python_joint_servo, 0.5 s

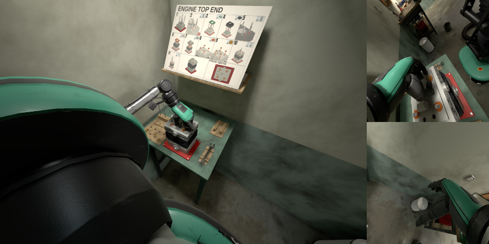R joints 18 73 28 112 78 -103 14, 378 -440 493, 0 0 -100, 100 0 0, 96, tips 15 -12 123, 21 106 124, 4 106 125, -13 107 122, -28 104 102. L joints -5 49 12 108 86 -91 -66, 353 328 188, 0 0 -100, -21 98 0, 10, tips 18 -29 106, 17 -65 108, 7 -44 74, -10 -40 66, -21 -39 60. Torso joints 405. Base. Head 43 45. Camera 64 56 641, 51 48 -71, 68 -73 -1
right.servo_j([0.310, 1.271, 0.493, 1.961, 1.356, -1.796, 0.243])
right.gripper.move(0.096)
right.move_thumb(0.015, -0.012, 0.123)
right.move_index(0.021, 0.106, 0.124)
right.move_middle(0.004, 0.106, 0.125)
right.move_ring(-0.013, 0.107, 0.122)
right.move_little(-0.028, 0.104, 0.102)
left.servo_j([-0.089, 0.852, 0.210, 1.892, 1.499, -1.596, -1.155])
left.gripper.move(0.010)
left.move_thumb(0.018, -0.029, 0.106)
left.move_index(0.017, -0.065, 0.108)
left.move_middle(0.007, -0.044, 0.074)
left.move_ring(-0.010, -0.040, 0.066)
left.move_little(-0.021, -0.039, 0.060)
torso.move(0.405)
base.move(0.000, 0.000, 0.000)
head.move(0.751, 0.784)

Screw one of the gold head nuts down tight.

right.servo_j([0.309, 1.270, 0.493, 1.962, 1.355, -1.795, 0.243])
left.servo_j([-0.398, 0.593, 0.416, 2.285, 0.865, -1.330, -0.180])
left.gripper.move(0.011)
left.move_index(0.017, -0.064, 0.108)
left.move_middle(0.007, -0.044, 0.073)
left.move_ring(-0.010, -0.040, 0.065)
